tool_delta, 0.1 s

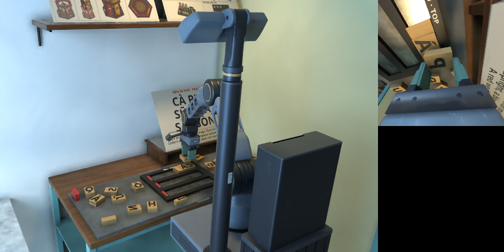R 23 702 1492, -2 100 4, -47 -5 88, 49. Base. Camera 790, 1 35 94, 100 -4 0

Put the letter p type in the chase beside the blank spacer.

R560482502499500491491 B500500500
